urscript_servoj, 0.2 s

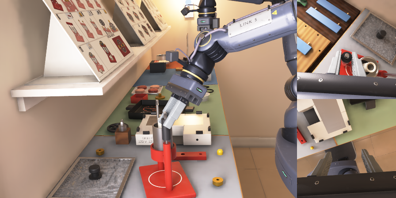R joints 0 7 16 77 -21 101 27, 402 -250 317, 0 0 -100, -26 -97 0, 64. L joints -22 13 -6 103 -58 54 74, 519 242 210, 53 33 -78, 53 -85 0, 21. Torso joints 479. Base. Camera 430 1012 500, 16 -95 -28, -99 -15 -7
servoj([0.0023, 0.1207, 0.2754, 1.3525, -0.3735, 1.7585, 0.4775]) # right
rq_move(106) # right
servoj([-0.3871, 0.2245, -0.1038, 1.7997, -1.0166, 0.9401, 1.2973]) # left
rq_move(206) # left
set_torso([0.479])
set_base([0.000, 0.000, 0.0000])

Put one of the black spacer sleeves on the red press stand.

servoj([0.0024, 0.1199, 0.2754, 1.3533, -0.3733, 1.7584, 0.4774]) # right
servoj([-0.3821, 0.2325, -0.1110, 1.8258, -1.0350, 0.9113, 1.3252]) # left
rq_move(225) # left
set_base([0.000, 0.000, -0.0004])
